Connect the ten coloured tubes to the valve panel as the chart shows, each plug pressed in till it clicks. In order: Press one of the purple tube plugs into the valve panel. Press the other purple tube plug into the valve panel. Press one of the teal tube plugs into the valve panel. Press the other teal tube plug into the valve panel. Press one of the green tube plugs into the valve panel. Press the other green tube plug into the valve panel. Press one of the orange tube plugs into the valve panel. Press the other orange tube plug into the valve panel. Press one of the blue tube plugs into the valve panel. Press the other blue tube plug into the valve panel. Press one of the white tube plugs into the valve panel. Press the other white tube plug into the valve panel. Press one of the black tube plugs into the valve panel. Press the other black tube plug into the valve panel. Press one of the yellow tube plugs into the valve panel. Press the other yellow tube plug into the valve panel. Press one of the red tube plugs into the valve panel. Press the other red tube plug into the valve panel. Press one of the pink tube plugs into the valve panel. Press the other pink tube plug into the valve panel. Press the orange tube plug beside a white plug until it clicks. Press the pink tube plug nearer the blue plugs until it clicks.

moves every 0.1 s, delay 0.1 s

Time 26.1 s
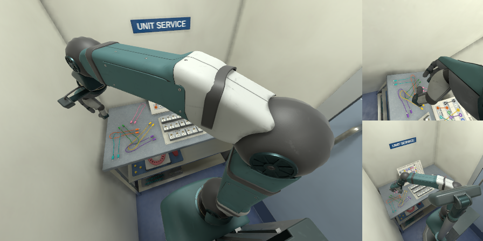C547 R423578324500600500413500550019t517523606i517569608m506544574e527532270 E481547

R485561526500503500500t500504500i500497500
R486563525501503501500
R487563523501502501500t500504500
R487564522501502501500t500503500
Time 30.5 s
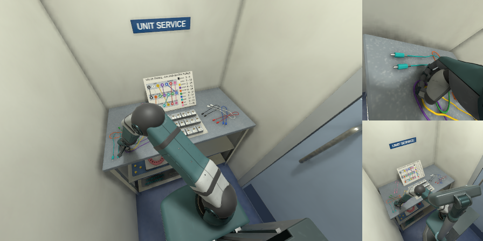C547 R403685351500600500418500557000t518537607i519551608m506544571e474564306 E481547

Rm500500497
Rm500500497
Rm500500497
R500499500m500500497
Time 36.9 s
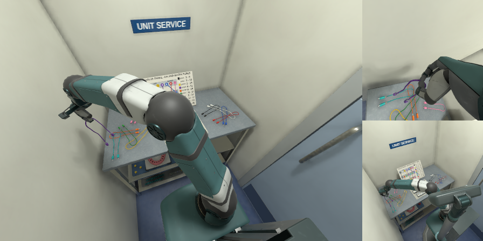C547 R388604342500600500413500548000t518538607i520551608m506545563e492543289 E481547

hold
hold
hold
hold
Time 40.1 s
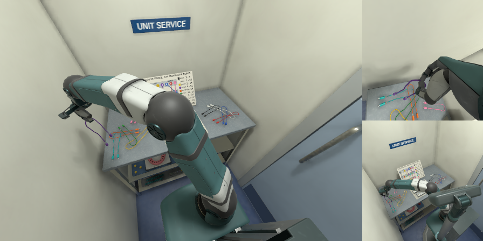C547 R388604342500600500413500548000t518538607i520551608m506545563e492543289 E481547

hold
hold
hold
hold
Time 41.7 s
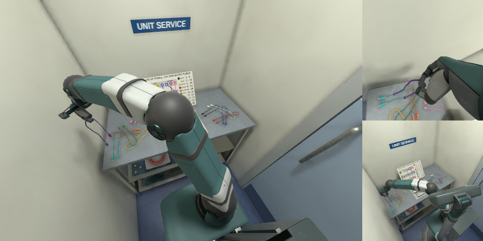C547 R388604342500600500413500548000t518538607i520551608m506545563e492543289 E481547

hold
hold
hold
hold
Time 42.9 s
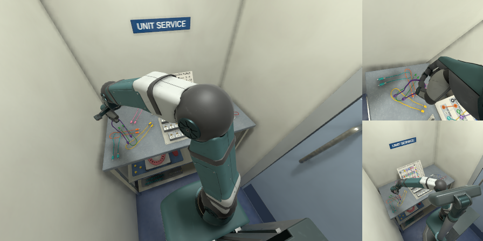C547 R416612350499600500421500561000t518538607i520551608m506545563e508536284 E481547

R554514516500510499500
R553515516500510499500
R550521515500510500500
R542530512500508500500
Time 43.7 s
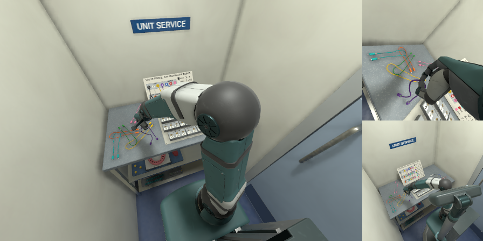C547 R442636356500600500432500573000t518538607i520551608m506545563e516534282 E481547

R471545487500493500500
R469546486500493500500
R469544485500493501500
R469542485501493501500
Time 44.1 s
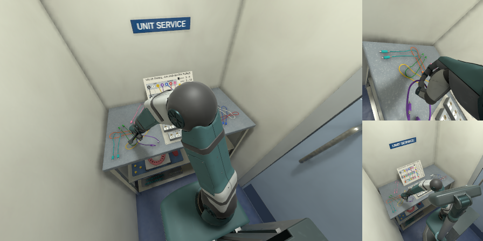C547 R431655351501600500425501566000t518538607i520551608m506545563e503539292 E481547

R469540485500494501500
R469540485500494501500
R469540485500494501500
R471538486500494500500
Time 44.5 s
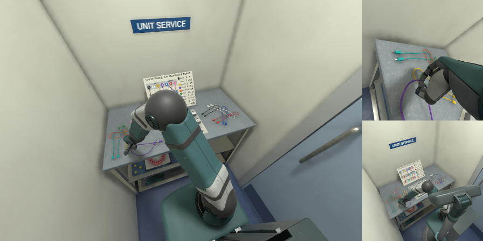C547 R419672345500600500419500559000t518538607i520551608m506545563e489548299 E481547

R479532489500496500500
R487525493500498501500
R495514497
hold
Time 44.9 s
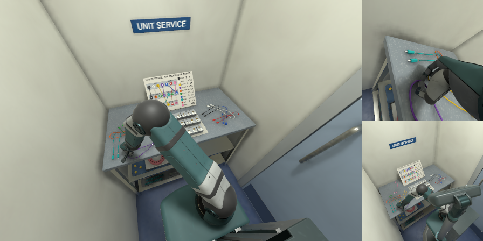C547 R411684342500600500417500555000t518538607i520551608m506545563e478557302 E481547

hold
hold
hold
hold
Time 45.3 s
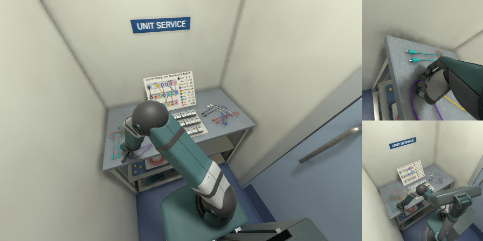C547 R411685341500600500417500555000t518538607i520551608m506545563e477558302 E481547

Rt499500500i499502499m500499503
Rt498486503i497517502m500499506
Rt497477503i496527503m500498508
Ri496527502m500499505
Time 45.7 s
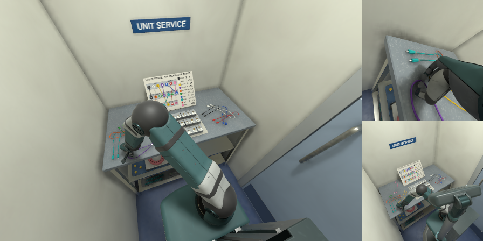C547 R411685341500600500417500555005t517532608i518559609m506544567e477558302 E481547

Rt499487501i498516500m500500506
Rt499494500i498510500
Ri499505500
R500499500
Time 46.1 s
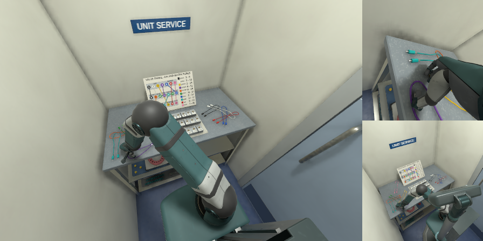C547 R411685341500600500417500555033t515515610i515581610m506543573e477558302 E481547

R500489500
R500478500i500499500
R500467500i500497500
R500463500
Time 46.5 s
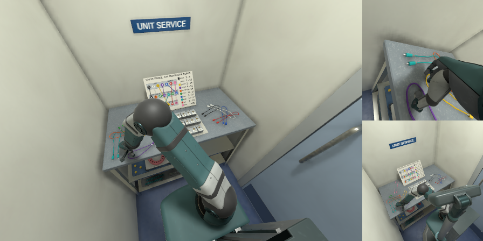C547 R411679341500600500417500555035t515513610i515583610m506544574e479556301 E481547

R500467500
R500476499i500499500
R500487500
hold
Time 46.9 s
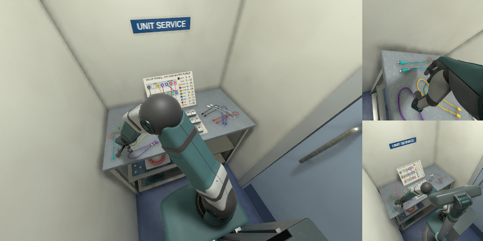C547 R411666341500600500417500555034t515513610i515580610m506544574e486549296 E481547

hold
R500500500
R502498500501499500500t501505497i501494497
R509493505503498499500t502512497i502488497
R520488511506496498500
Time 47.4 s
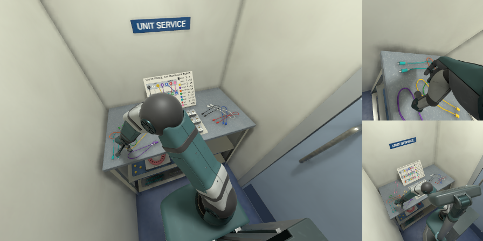C547 R411666341500600500416500555033t515514609i515579610m506544574e487548296 E481547

R535490519510493496500t502509499i501494500
R548495526514491494500t501506499i500495500
R555499530516490492500t500496499i500499499
R556503530516491491500t500497500i501497500
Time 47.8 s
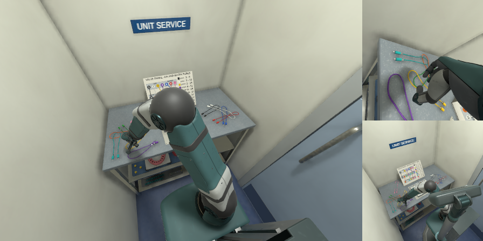C547 R424662349504599514412497547015t517526607i517569608m506544574e494544296 E481547

R552514528515492491500t500501500i500498500
R544525524513494492500t500503500
R528530517508496494500t501504500
R514527508t500501499i500498499
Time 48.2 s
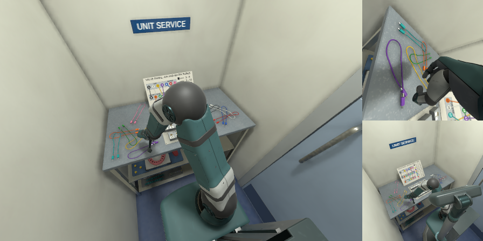C547 R444667361512593535407499535014t517526607i517566608m506544574e499543300 E481547

R505516503t500503499i501496499m500500498
R502506501t500500499i500499500m500500501
Rt500501501i500501501m500500501
Rt500500501
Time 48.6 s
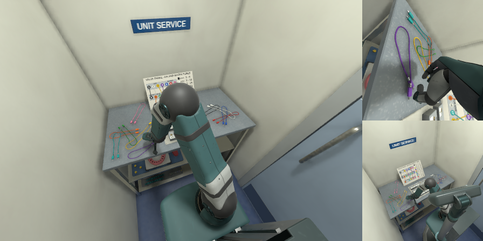C547 R448675363514591538406500534011t517528605i518563607m506543573e496547305 E481547

R500500501499501501500
R503502501495507503500i500501500
R505504501491514506500
R507505502488519508500
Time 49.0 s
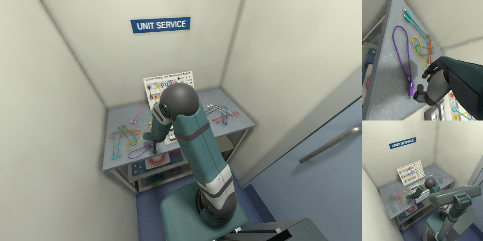C547 R449675363514593533409499541011t517528607i518565608m506543574e496547305 E481547

R508506502487521509500
R509508501486522509500
R509511501487521508500
R506515501492514506500
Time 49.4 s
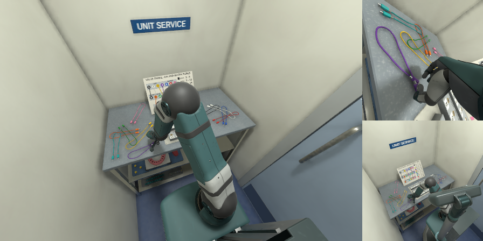C547 R452678362508599511425499566011t517528607i518566608m506543574e497548308 E481547

R503517501497507503500t500505500i500495500
R502512500
hold
R501504499i500497502
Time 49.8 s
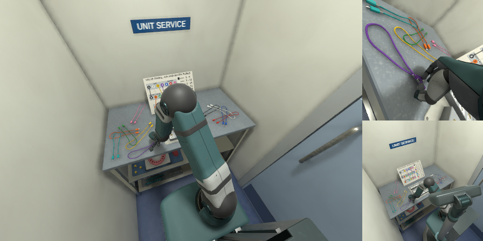C547 R452683363504600505432499573005t517532607i518560606m506543574e496551311 E481547

Rt500497500i500497502
hold
Ri500496501
Ri500496501
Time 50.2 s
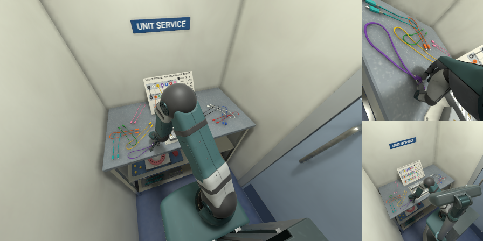C547 R452683363504600506432499573006t517530607i518558607m506543574e496551311 E481547

hold
Ri500496501
hold
Ri500497502
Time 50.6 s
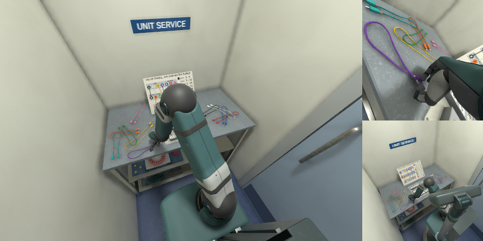C547 R452683363504600506432499573005t517529607i519554606m506543574e496551311 E481547

Ri500497502
Rt501503499i500500501m500500499
Rt501506498i500498499m500500497
Rt501507498i501497499
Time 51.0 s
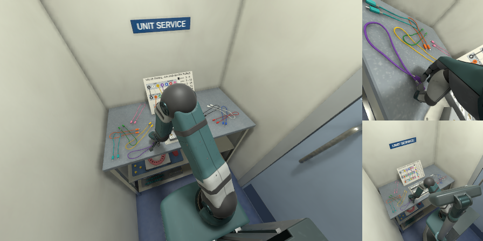C547 R452683363504600506432499573003t517530606i519553607m506543574e496551311 E481547

Rt500503499i500498500m500500497
Rm500500497
Rt500502499i500499501m500500497
Ri500499501m500500497
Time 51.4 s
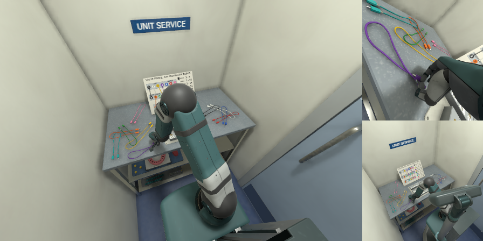C547 R452683363504600505432499573000t517534605i520551605m507544570e496551311 E481547

hold
hold
Rt500503499i500498500
hold
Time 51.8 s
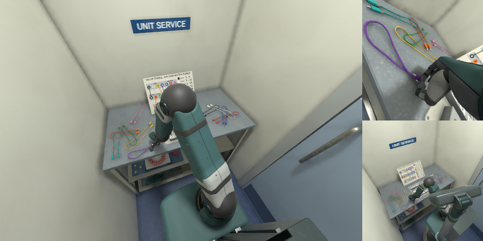C547 R452683362504600505432499573000t517536605i520550605m507544568e496551311 E481547

hold
R501491501t501502500i500500501m500500501
R500479501t500500501i499505502m500500502
R500472500t500493501i498515502m500500505
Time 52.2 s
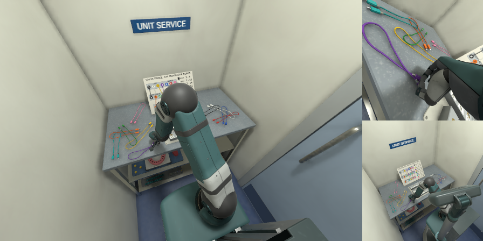C547 R453681362505600505432500573000t518537605i520549606m507543568e496550310 E481547

R501475499t500492501i498517501m500500505
R500486500t500492502m500500505
R500495500t500496500m500500502
Rt500498500
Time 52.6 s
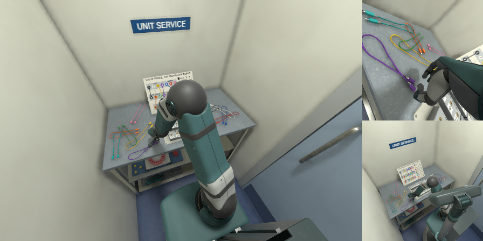C547 R453673362505600505432499573011t518529607i518566607m507543574e501545305 E481547

hold
R499499500i500499500
R495494500501496498500
R490488500503492497500i499500500
R488485499503491497500t500501500i500499500
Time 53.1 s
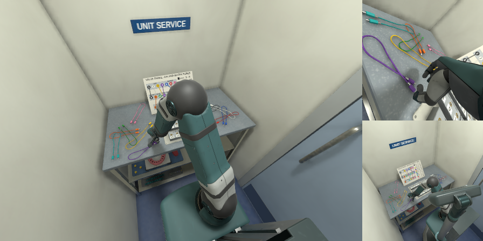C547 R452672362506600506430500572012t518528606i518566607m507543574e501545304 E481547

R489487499503492497500
R493492499
hold
R500500500500500500500
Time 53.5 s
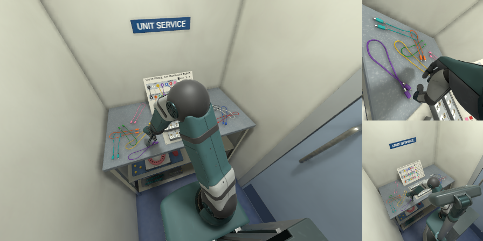C547 R448667362509599511423500564011t518528606i518566607m507543574e502543301 E481547

R500500500
R500502500
R500513500
R500525500
R500533500
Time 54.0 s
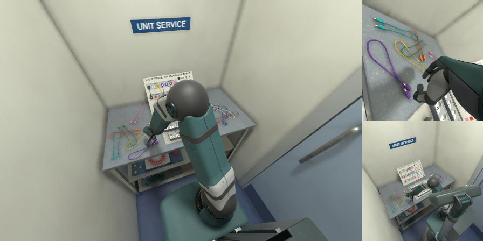C547 R448668362509599511423500564011t518528606i518565607m507543574e500544302 E481547

R500534499
R500530499
R500523500
R500512500
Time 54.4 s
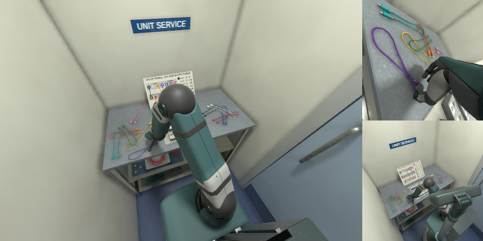C547 R448682362509599510423500564011t518529606i518565607m507543574e494551310 E481547

R501505500
Rt500503502i500495500
Rt500502502
hold
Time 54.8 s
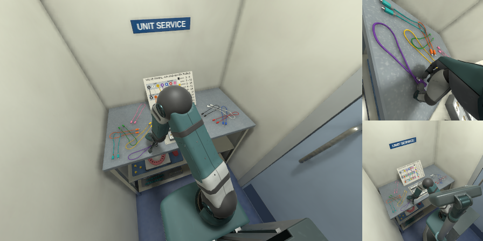C547 R448684362509599511423500564008t518531604i518565607m507543574e493553312 E481547

Rt500501502i501495500
Ri501495500
Rt500497502
Rt500497502i500499499
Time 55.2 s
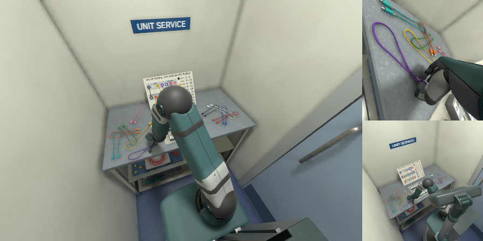C547 R448684363509599511423500564002t517534604i518559608m507543574e493553312 E481547

Rt501499502i500498498m500500499
Rt501502501i501496497m500500497
Rt501503501i501495497
Rt501504500i501493497m500500497
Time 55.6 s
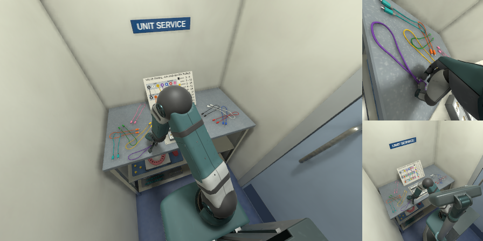C547 R448684363509599511423500564002t517534603i518559608m507543573e493553312 E481547

Rt501503501m500500497
Rm500500497
Rm500500497
Rt500499502i501496498m500500497
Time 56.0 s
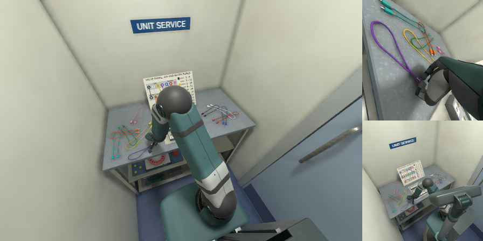C547 R448684363509599511423500564000t518536603i518558608m507543569e493553311 E481547

hold
hold
hold
Rm500501501
R501498499
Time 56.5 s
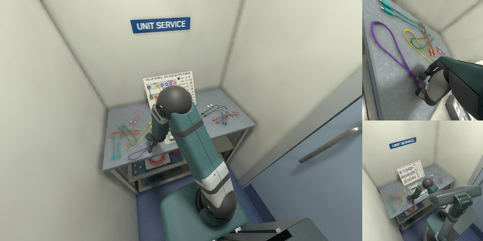C547 R448684362509599511423500564000t517536603i519558608m507543566e493553311 E481547

R501485499m500500502
R501467500t501501500i501495498m500500502
R501449501t500502500
R505443505499505502500t500503500i500497500
